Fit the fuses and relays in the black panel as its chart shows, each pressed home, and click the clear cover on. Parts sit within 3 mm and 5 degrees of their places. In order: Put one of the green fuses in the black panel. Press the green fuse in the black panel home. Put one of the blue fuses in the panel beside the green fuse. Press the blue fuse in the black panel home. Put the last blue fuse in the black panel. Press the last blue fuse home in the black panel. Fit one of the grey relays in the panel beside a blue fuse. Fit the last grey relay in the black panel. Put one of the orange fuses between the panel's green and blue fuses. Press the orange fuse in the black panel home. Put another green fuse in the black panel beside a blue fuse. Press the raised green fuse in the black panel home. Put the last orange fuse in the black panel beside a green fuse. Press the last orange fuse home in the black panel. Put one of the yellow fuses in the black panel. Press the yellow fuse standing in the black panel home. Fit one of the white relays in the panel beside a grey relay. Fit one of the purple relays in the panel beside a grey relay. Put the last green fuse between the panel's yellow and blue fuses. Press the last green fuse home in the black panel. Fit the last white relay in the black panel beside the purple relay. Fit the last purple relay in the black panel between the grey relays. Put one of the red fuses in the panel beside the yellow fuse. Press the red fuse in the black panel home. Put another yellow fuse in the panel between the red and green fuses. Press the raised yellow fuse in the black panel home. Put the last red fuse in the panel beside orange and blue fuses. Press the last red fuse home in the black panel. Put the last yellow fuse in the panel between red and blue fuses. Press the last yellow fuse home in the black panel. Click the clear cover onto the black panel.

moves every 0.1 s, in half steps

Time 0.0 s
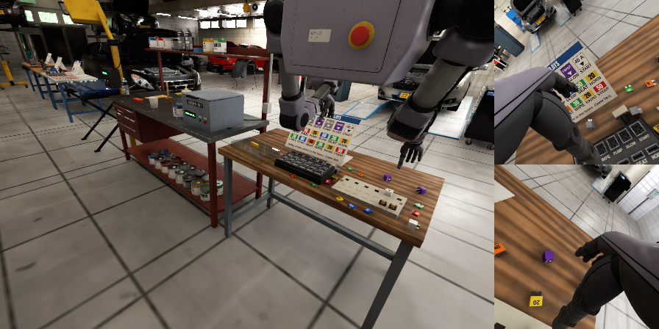C527 R688617495500600500569500572096t515488623i526605624m505606625r484606622l460602603e621546419 L604579546500600500431500428096t515512623i526395624m505394625r484394622l460398603e545559467

hold
Lm500502500
Lm500519499r501511501l500502501
Lm500544485r504542494l505524507
Lm500555462r505563467l511553495
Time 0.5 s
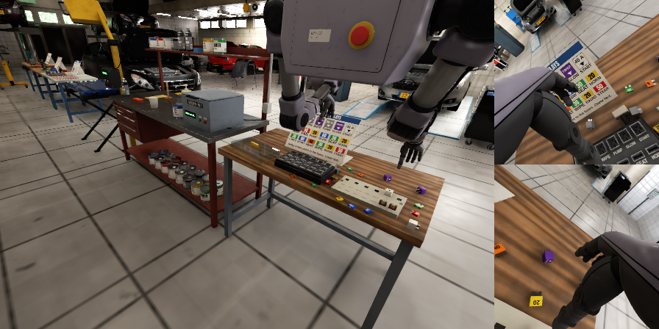C527 R688617495500600500569500572096t515488623i526605624m505606625r484606622l460602603e621546419 L604579546500600500431500428085t515512623i526395624m505429617r487424620l464414609e545559467

Li500501500m500540457r503550447l512560467
Lm500517470r501521458l507537454
Lr500503480l501509466
Li500499500m500501494r500501494l499498485
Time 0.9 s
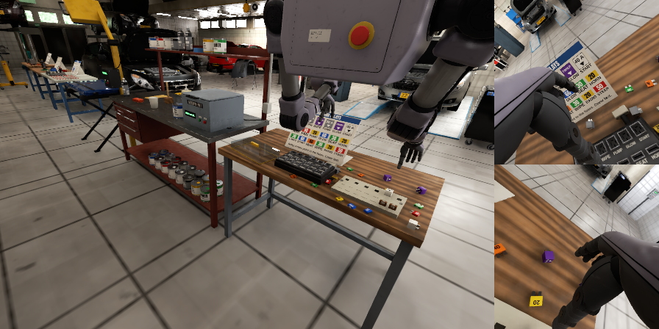C527 R688617495500600500569500572096t515488623i526605624m505606625r484606622l460602603e621546419 L604579546500600500431500428071t515512623i526396624m505457579r489460571l473462564e545559467

Lm500500495r500500495l500499494
Rm500498500
Rm500481499r501490501l500498501
Rm500456485r504458494l505476507
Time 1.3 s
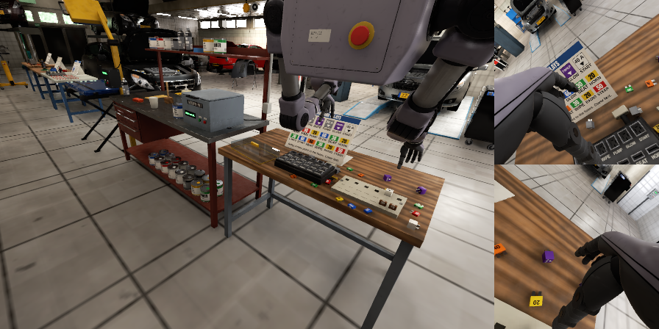C527 R688617495500600500569500572096t515488623i526605624m505593625r485599623l461600604e621546419 L604579546500600500431500428072t515512623i526395625m505457574r489460566l473462560e545559467

Rm500445462r505437467l511447495
Ri500499500m500460457r503450447l512440467
Rm500483470r501479458l507463454
Rr500497480l501491466
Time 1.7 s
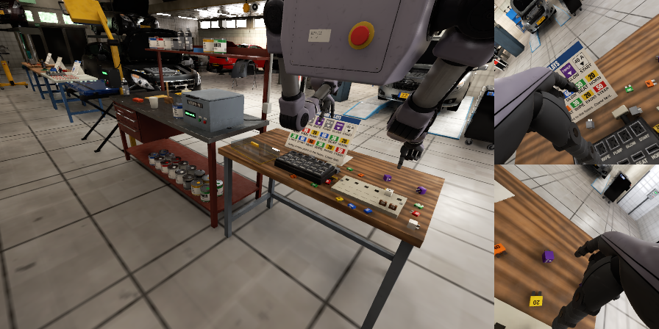C527 R688617495500600500569500572071t515488623i526604625m505544580r489540572l473536569e621546419 L604579546500600500431500428072t515512623i526395625m505457574r489460566l473462560e545559467

Ri500501500m500499494r500499493l499502485
Ri500499501m500500495r500500495l500501494 Li500501500
R509498484499506504500t500503501i499492501 L505504503498508509500t500497501i500504501
R523492459494514511500t500507501i499488501 L512510508492520520500t500493501i499507501
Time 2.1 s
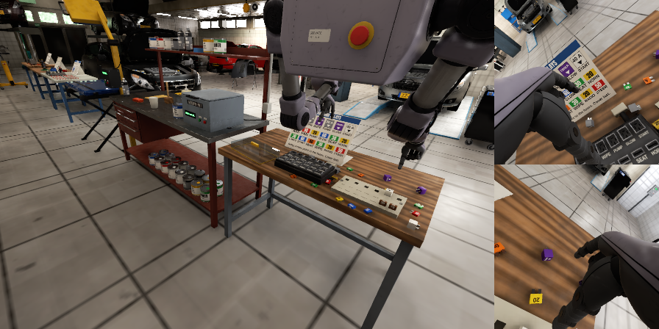C527 R689617493497600499571503570067t515489623i525599626m505544574r489540566l473538560e621547419 L604580547495600498428495431069t515511623i526398625m505457574r489460566l473462560e546558468

R536484434491522518500t500510501i499488500 L523514514486536531500t500490501i499509501
R541476415488526525500t500511501i499490500 L528520519481548540500t500489500i499510500
R535468406488526531500t500510500i499490500 L530522521477554541500t500490500i499510500
R525458406490524532500t500510500i499490500 L532522518473556538500t500490500i499510500
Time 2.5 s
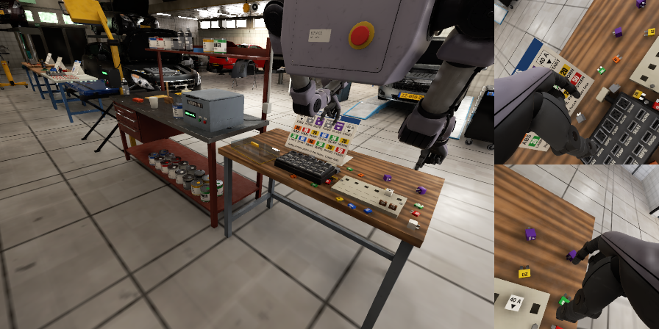C527 R696611474478597494581522555046t515503625i524585626m505544574r489540566l473538560e626550411 L609585550465593491414464464048t515497624i524411626m505457574r489460566l473462560e559548481

R511452408490520532500t500511500i499489500 L528522517474554534500t500489500i499510500
R500448416490516531500t500511500i499490500 L523520514476548525500t500489500i499510500
R494448424489510529500t500510500i500495500 L518518509479538518500t500489500i499510500
R487440423489506529500t500504500i500499500 L512512508484528511500t500496500i500505499
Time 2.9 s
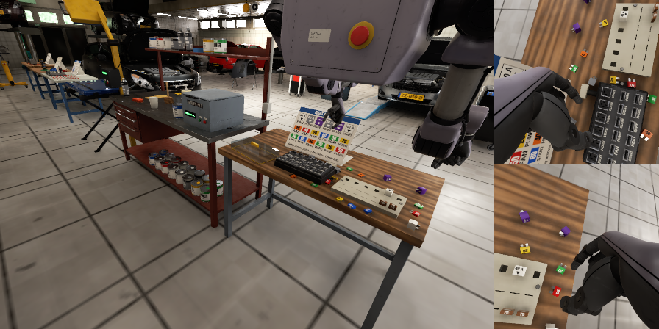C527 R695599456457590491579542544028t515516625i523574626m505544574r489540566l473538560e632553401 L613588553445583490416445501029t515484624i523424626m505457574r489460566l473462560e573529495

R483436424489504529500t500508499i499488498m500500499r500500499l500500499 L509508504489516506500t501481497i499519496m500500497r500500498l500500498
R480448437490500524500t500498500i500498500m500499500r500500499 L502506500494508503500t500502500i500502500m500499500r500499500l500500499
R484464458493498516500t500501500i500501500m500500501r500501500 L500502500t500502500m500500501r500500501
R492482479496498509500t500502500i500502500m500500501r500500501 Lt500499500i500499500m500500501r500500501l500500501
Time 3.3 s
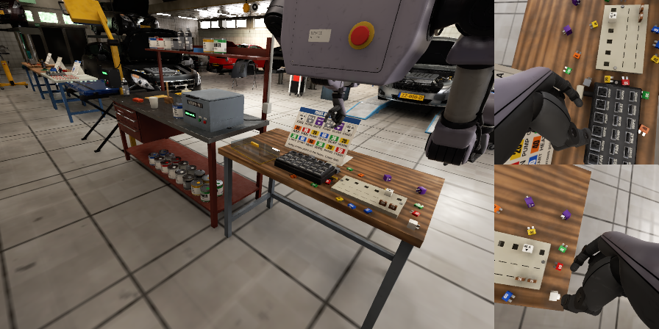C527 R691589444445582486573555541025t515517624i523572625m505543575r489540566l473538559e636554393 L613589554443582490418443508024t515481624i523428625m505456574r489460566l473462559e577521499

Rt500503500i500502500l500500501 Lt499500500i500498500
hold
hold
B500502500
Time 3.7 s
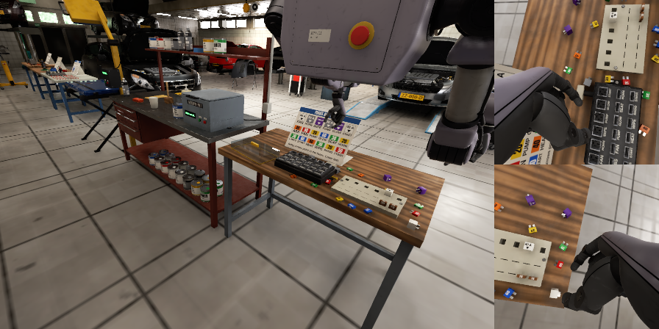C527 R691589444444582486572556540023t515520624i523573625m505543575r489540567l473538560e637554393 L613589554443582490418444508023t515480624i523427625m505456574r489460566l473462559e577521499

B501511499
R498500502 B503526498
B504539497
B504544497
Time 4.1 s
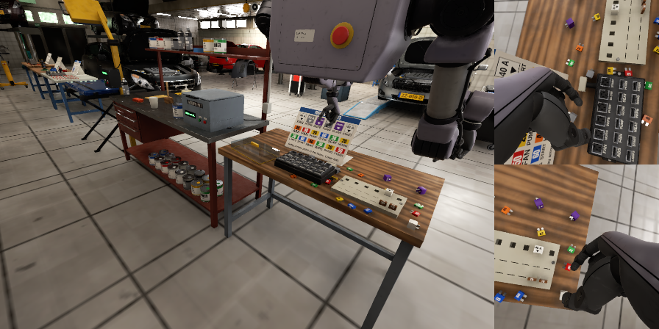C527 R683589453444582486572556540023t515520624i523573625m505543575r489540567l473538560e630554400 L606589563443582491418443508023t515480624i523427625m505456574r489460566l473462559e571521507

B504537498
B503522498
hold
hold
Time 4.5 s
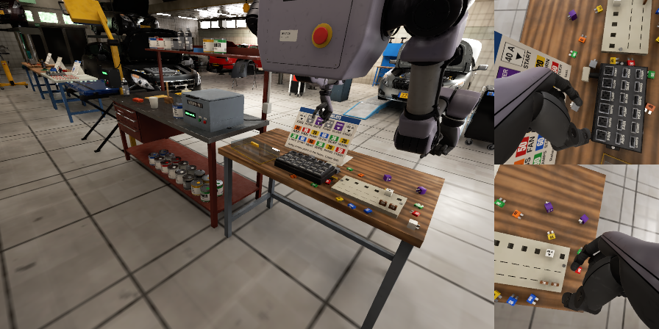C527 R678589458444582486572556540023t515520624i523573625m505543575r489540567l473538560e623554409 L601589569443582491418444508023t515480624i523427625m505456574r489460566l473462559e564521515

hold
hold
hold
hold
hold
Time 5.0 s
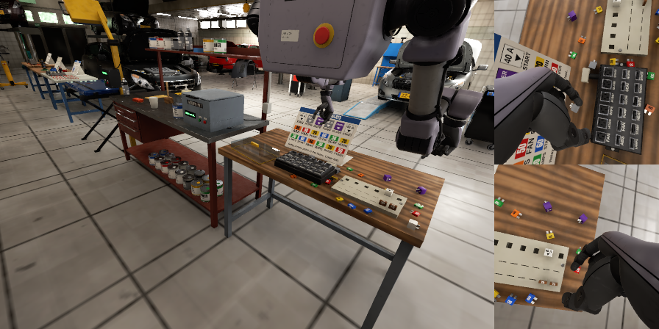C527 R678589458444582486572556540023t515520624i523573625m505543575r489540567l473538560e624554408 L602589569443582491418444509023t515480624i523427625m505456574r489460566l473462559e564521515

R500510500e500510500 L500508500e500508500
R500526500e500526500 L500526500e500526500
R500540498e500540500 L500542500e500538500
R500548500e500544500 L500548500e500542502
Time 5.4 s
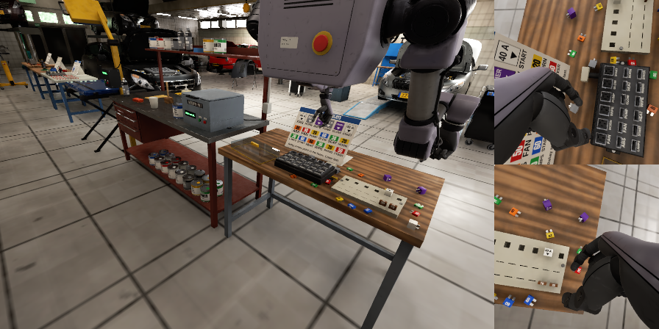C527 R678594458444582486572556540023t515520624i523573625m505543575r489540567l473538560e624559408 L602594569443582491418444509023t515480624i523427625m505456574r489460566l473462559e564526515

R500546500e500542500 L500544500e500540502
R500540500e500542500 L500540500e500542500
R500524500e500532500 L500526500e500536498
Le500520498
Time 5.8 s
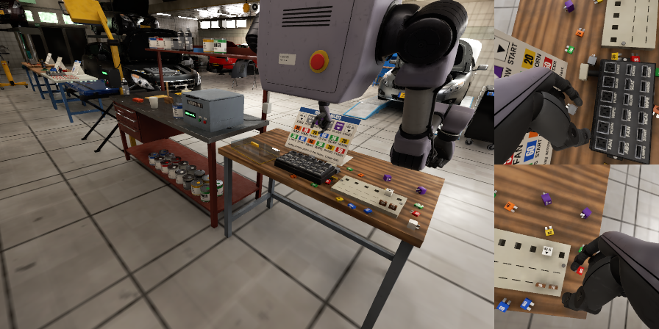C527 R678603458444582486572556540023t515520624i523573625m505543575r489540567l473538560e624568408 L602603569443582491418444509023t515480624i523427625m505456574r489460566l473462559e564534515

R500500502
hold
hold
hold
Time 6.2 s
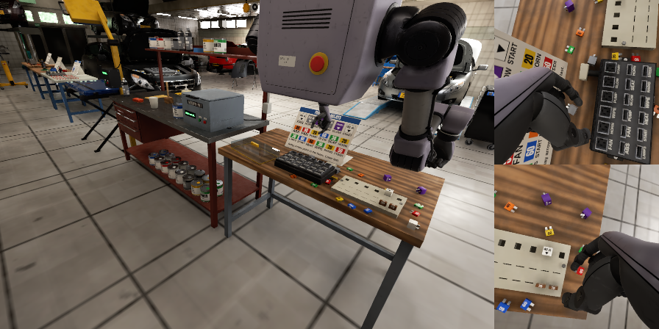C527 R678603458444582486572556540023t515520624i523573625m505543575r489540567l473538560e624568408 L602603569443582491418444508023t515480624i523427625m505456574r489460566l473462559e564535515

R510514488506484499500
R521530474512468500500
R534544455518452499500
R542556445526440495500
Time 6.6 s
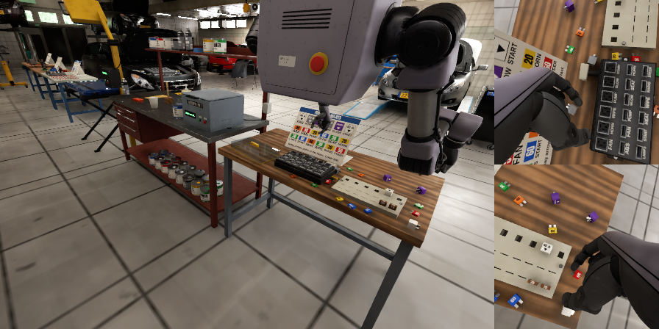C527 R682609452448583481561552560023t515520624i523573625m505543575r489540567l473538560e628568401 L602603569443582491418444508023t515480624i523427625m505456574r489460566l473462559e564535515

R547564438531440490500
R552570429536440485500
R553572425537444479500
R553572425536452473500
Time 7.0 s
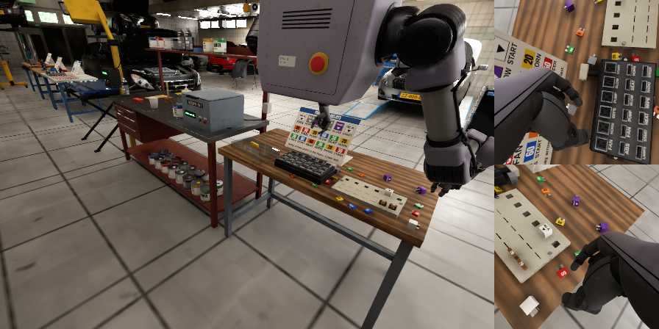C527 R694623438466592482531529591023t515520624i523573625m505543575r489540567l473538560e635565384 L602603569443582491418444509023t515480624i523427625m505456574r489460566l473462559e564535515

R554576422536460463500
R551572425531470459500
R538556442520480466500
R525536463512490475500
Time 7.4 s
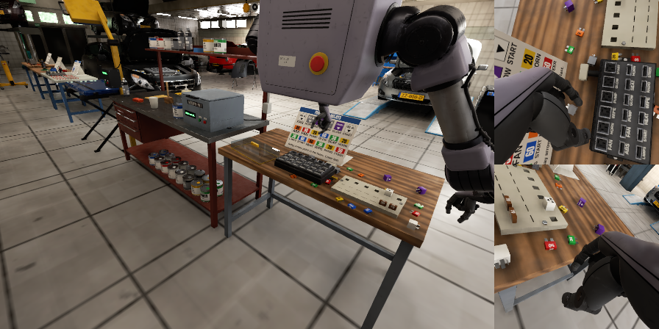C527 R705638424494600498511503599023t515520624i523573625m505543575r489540567l473538560e638563372 L602603569443582491418444509023t515480624i523427625m505456574r489460566l473462559e564535515

R511518482506496487500
R503506493
hold
hold
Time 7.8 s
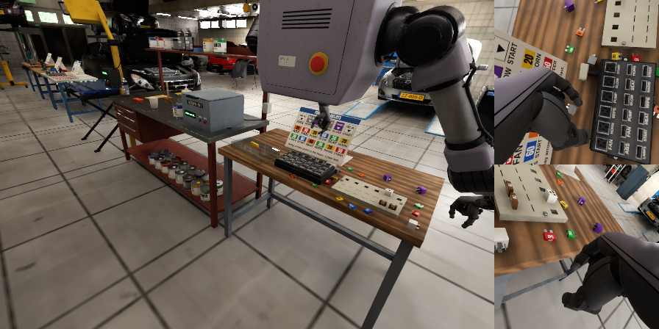C527 R707641421500600500509500600023t515520624i523573625m505543575r489540567l473538560e638562370 L602603569443582491418444508023t515480624i523427625m505456574r489460566l473462559e564535515

B500499501
B499498510
B498495526
B497492543
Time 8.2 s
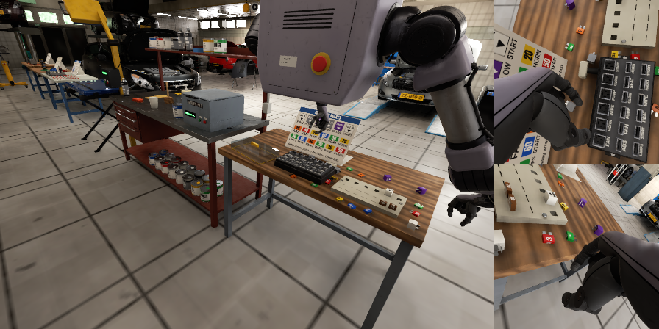C527 R707641426500600500506500600023t515520624i523573625m505543575r489540567l473538560e640562372 L597603570443582489418444506023t515480624i523427625m505456574r489460566l473462559e561535514

B496490555
B495489561
B495489562
B496490558
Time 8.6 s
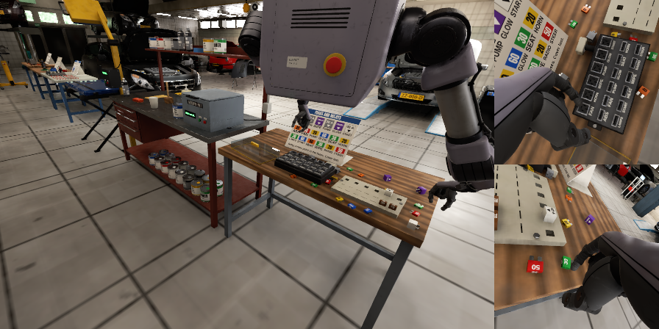C527 R705641450500600500488500599023t515520624i523573625m505543575r489540567l473538560e648562386 L571603572446582479418444491023t515480624i523427625m505456574r489460566l473462559e546535511

B497492546
B498495528
hold
hold
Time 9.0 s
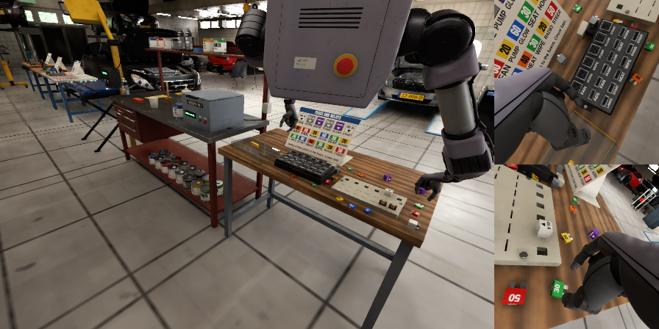C527 R702641463500600500479500598023t515520624i523573625m505543575r489540567l473538560e652562394 L557603572449582474419444483023t515480624i523427625m505456574r489460566l473462559e538535509

hold
hold
hold
R501524504500490500500
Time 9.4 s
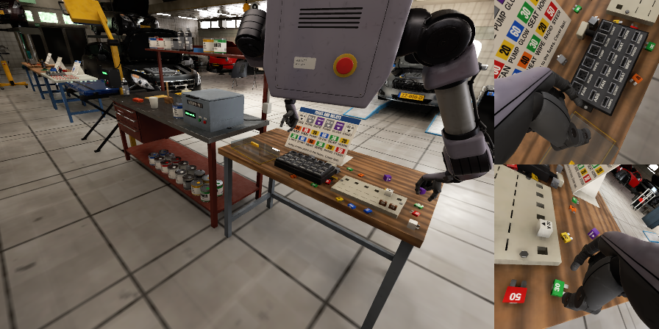C527 R702641463500600500479500598023t515520624i523573625m505543575r489540567l473538560e652562393 L557603572448582474419444483023t515480624i523427625m505456574r489460566l473462559e538535509

R502546508500480500500
R500548510500484500500
R501542504
R500534500500500500500
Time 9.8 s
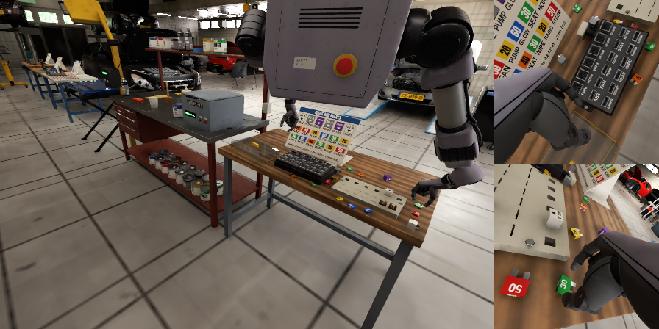C527 R702651464499600500469500595023t515520624i523573625m505543575r489540567l473538560e654559408 L557603572448582474419444483023t515480624i523427625m505456574r489460566l473462559e538535509

R500524500
R500516500
R496512501e514474540
R498506500e506484523
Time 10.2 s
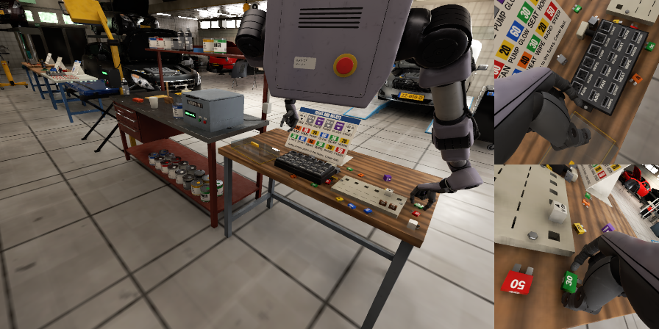C527 R702654465500600501470499595024t516519624i523573625m505543575r489540567l473538560e658553418 L557603572448582474419444483023t515480624i523427625m505456574r489460566l473462559e538535509

Re502496508
Rt498501500
hold
Rt498502500i500499500
Rt498505500i499496500e500498502
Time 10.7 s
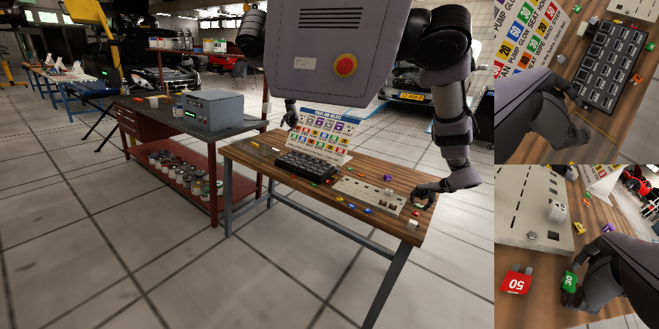C527 R702654465500600500470500595024t517519624i523573625m505543575r489540567l473538560e658552419 L557603572449582474419444483023t515480624i523427625m505456574r489460566l473462559e538535509

hold
Ri500496500e503496506
Rt499505500i500496500
Rt499505500i500496500
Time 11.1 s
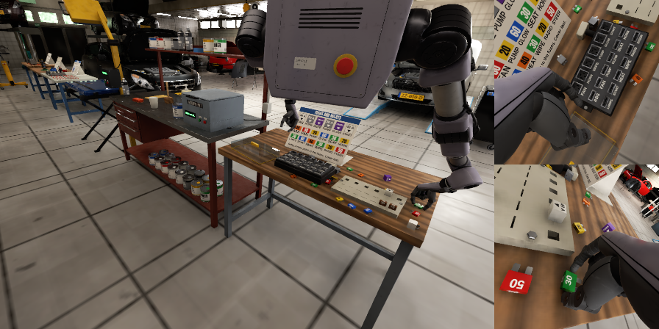C527 R703654465499600500470500595021t517520625i522569626m505543575r489540567l473538560e659550421 L557603572449582474419444483023t515480624i523427625m505456574r489460566l473462559e538535509

hold
Rt498506499
Rt498503499
Rt499510498i499492498m500500498r500500498l500500499
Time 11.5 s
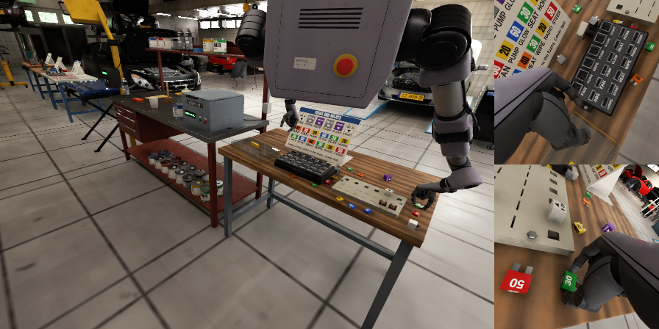C527 R703654465500600500470500595017t516522624i522566625m505543575r489540567l473538560e659550421 L557603572449582474419444483023t515480624i523427625m505456574r489460566l473462559e538535509

Rt501517496i499485495m500500497r500500497l500500497
Rt501521495i498482494m500500497r500500497
R496504499i499485494m500500497r500500497l500500497e496508489
R500500500t502520495i499485494m500500497r500500497l500500498e485524466
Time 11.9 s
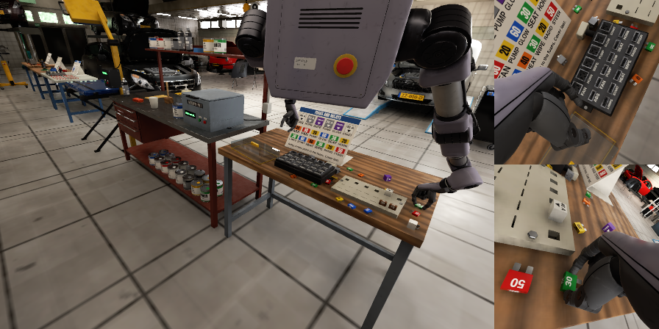C527 R703654464500600500469500595013t515524624i522562625m505543571r489540563l473538557e659551421 L557603572449582474419444483023t515480624i523427625m505456574r489460566l473462559e538535509

R498492500m500500497r500500497l500500498e476544439
R497478496t504518496i499485495m500500497r500500497l500500498e476542429
R498466498t504516496i499486495m500500497r500501497l500500498
R485450505502492500500t504515496i499487496m500500497r500501497l500501498
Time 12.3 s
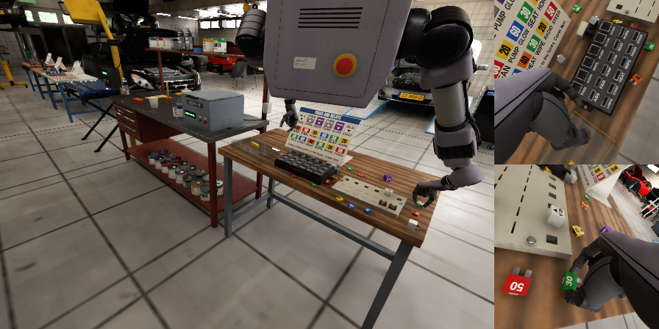C527 R702650464500600500469500595012t514526624i522563625m505544567r489540559l473538554e654559407 L557603572449582474419444483023t515480624i523427625m505456574r489460566l473462559e538535509

R465438509500484502500t503513497i499488496m500500497l500501498
R439438510500472502500t503512498i499490497m500500497r500501498l500501498
R419448515500462502500t503510498i499490497m500501498
R402464521500458502500t503510498i499491497r500501499l500501499
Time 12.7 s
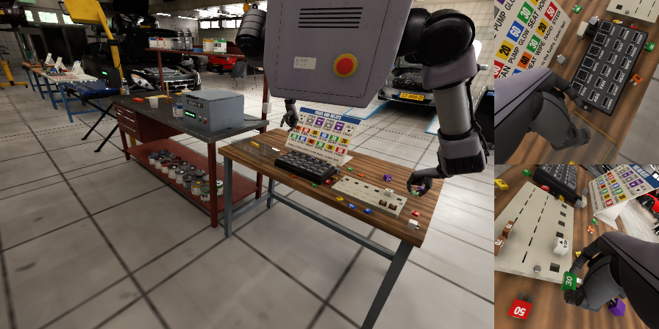C527 R690637467500600500451500587013t515525624i522564625m505544564r488542556l473539552e649564395 L557603572449582474419444483023t515480624i523427625m505456574r489460566l473462559e538535509

R397480524500456502500t502509498i499492498m500501499r500501499
R398504521500456502500t502508498i499493498l500501499
R404524520500460500500t502507498
R424544517500472500500i500494498
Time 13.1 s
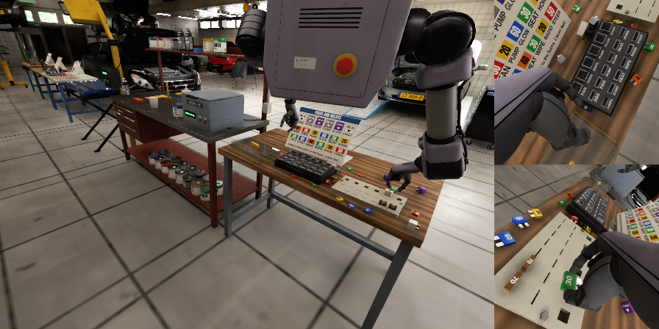C527 R668637471500600500426500568014t515525624i522564625m505545563r488543555l472540551e638570398 L557603572448582474419444483023t515480624i523427625m505456574r489460566l473462559e538535509

R453554511500482500500i499493498
R479548506t501510498i499490497
R494538503t501513497i499486496
R500528500t502514497i499486495
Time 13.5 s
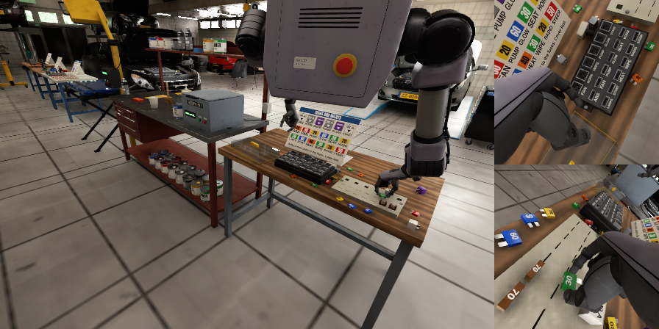C527 R662648473500600500421500561014t515525624i522564625m505545563r488543555l472540551e633571405 L557603572448582474419444483023t515480624i523427625m505456574r489460566l473462559e538535509

R502516500t502515497
R502506500t503514497i499487496
R500502500t503513497i499489496
Rt502512498i499489497
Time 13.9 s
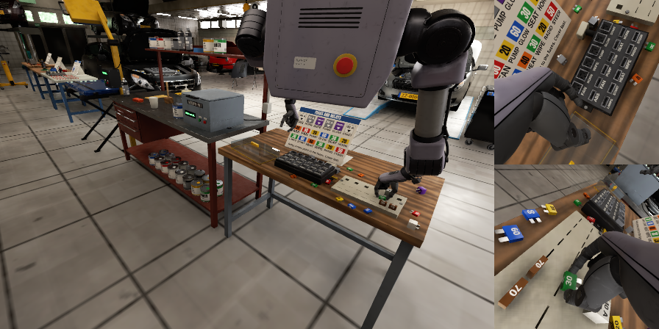C527 R662650473500600500421500562014t515525624i522564625m505545563r488543555l472540551e633571406 L557603572448582474419444483023t515480624i523427625m505456574r489460566l473462559e538535509

Rt502511498i499490497
Rt502508499i500493498
Rt501502499i500497499
R498500498504498499500t500499500i500500499
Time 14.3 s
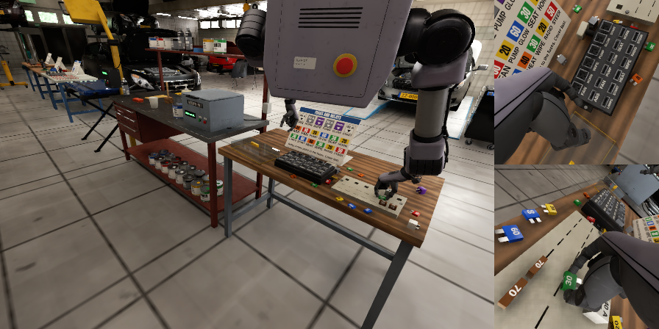C527 R662650473500600500421500562014t515525624i522564625m505545563r488543555l472540551e633571406 L557603572448582474419444483023t515480624i523427625m505456574r489460566l473462559e538535509

R497498494519498492500i500500499
R496498489537498483500t500499500i500501500
R495500483554498473500
R493502483563498470500t500497500i500503501
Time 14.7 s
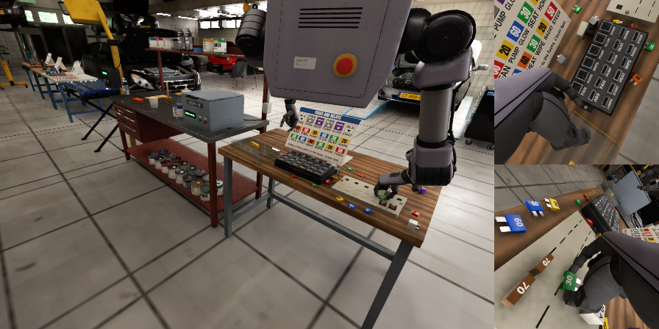C527 R661649472512596525420494559017t515523624i522566625m505545563r488543555l472540551e630573391 L557603572449582474419444483023t515480624i523427625m505456574r489460566l473462559e538535509

R493504483567496467500t500493500i501507500m500499503r500499503l500499502
R493506483567496467500m500499506r500499505l500499504
R495506485560496472500t500494500i500505500r500499506l500499505
R498506488548498476500m500500506r500499506l500499505
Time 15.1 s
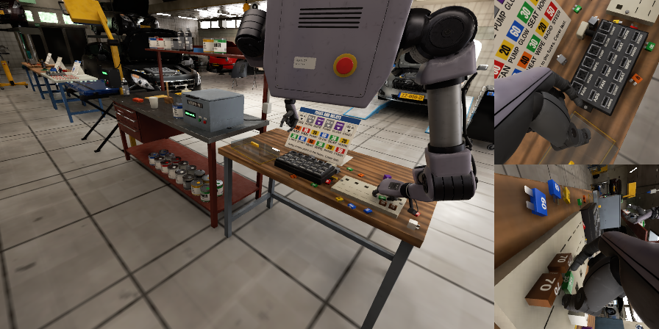C527 R660649470530570565416487552026t514517624i523573625m505544568r488542560l473539554e628572374 L557603572448582474419444483023t515480624i523427625m505456574r489460566l473462559e538535509

R501508496530500486500t501498500m500500506r500499505l500499504
R500510500t501501500r500499504l500499503
Rt501502500
R500506500t503502500m500500501l500500501
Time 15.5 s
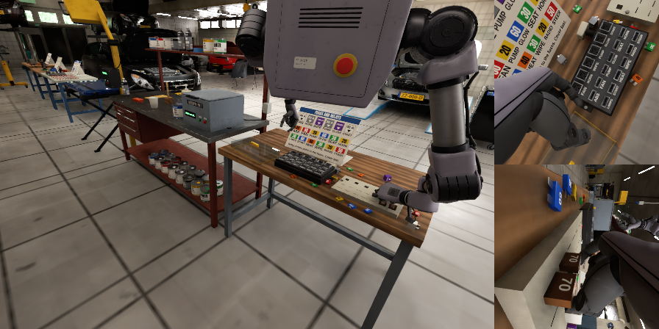C527 R661650470534558574415486551027t513516624i523574625m505544574r489540566l473538559e629571374 L557603572449582474419444483023t515480624i523427625m505456574r489460566l473462559e538535509

Rt503502501l500500501
Rt504502501
Ri500499500
Rt503505500i499495500
Rt503508500i499492500
